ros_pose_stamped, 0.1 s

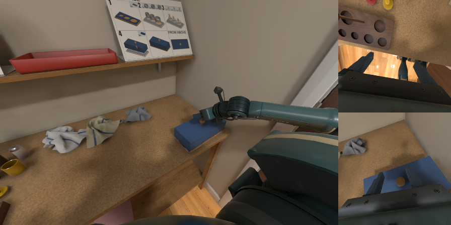R 413 -425 178, 76 -7 -64, -10 -100 0, 60. L 388 319 258, 0 0 -100, 0 -100 0, 110. Base. Head -32 36. Camera 104 -46 519, 69 -43 -58, -52 -85 0
right_pose: {position: {x: 0.4130, y: -0.4245, z: 0.1784}, orientation: {x: 0.906, y: -0.044, z: 0.421, w: 0.019}}
right_gripper: {position: 0.0599}
left_pose: {position: {x: 0.3883, y: 0.3191, z: 0.2579}, orientation: {x: -1.000, y: 0.000, z: 0.000, w: 0.000}}
left_gripper: {position: 0.1100}
base: {forward: 0.0000, left: 0.0000, turn_left: 0.000}
head: {pan: -0.551, tilt: 0.620}

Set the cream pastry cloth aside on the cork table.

right_pose: {position: {x: 0.4242, y: -0.4022, z: 0.1870}, orientation: {x: 0.923, y: -0.049, z: 0.381, w: 0.017}}
left_pose: {position: {x: 0.3881, y: 0.3190, z: 0.2581}, orientation: {x: -1.000, y: 0.000, z: 0.000, w: 0.000}}
base: {forward: 0.0002, left: 0.0000, turn_left: 0.000}
head: {pan: -0.549, tilt: 0.621}
